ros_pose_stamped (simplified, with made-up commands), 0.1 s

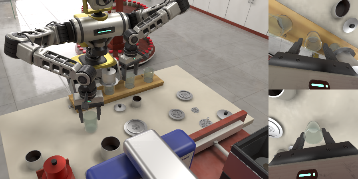R 476 -239 70, 0 0 -100, -26 -97 0, 57. L 291 55 92, 0 0 -100, 26 -97 0, 71. Base. Camera 1175 -475 737, -69 44 -58, 51 86 4
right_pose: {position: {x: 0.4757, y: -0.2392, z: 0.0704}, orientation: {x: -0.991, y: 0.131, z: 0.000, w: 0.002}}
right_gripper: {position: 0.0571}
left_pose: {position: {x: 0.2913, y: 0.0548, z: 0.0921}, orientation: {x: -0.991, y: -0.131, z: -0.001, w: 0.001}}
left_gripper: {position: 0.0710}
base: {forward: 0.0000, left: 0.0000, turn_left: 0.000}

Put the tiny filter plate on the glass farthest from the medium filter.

right_pose: {position: {x: 0.4589, y: -0.2339, z: 0.0917}, orientation: {x: -0.991, y: 0.132, z: 0.000, w: 0.001}}
right_gripper: {position: 0.0462}
left_pose: {position: {x: 0.3121, y: 0.0620, z: 0.1197}, orientation: {x: -0.990, y: -0.140, z: -0.009, w: 0.001}}
base: {forward: -0.0001, left: 0.0000, turn_left: 0.000}
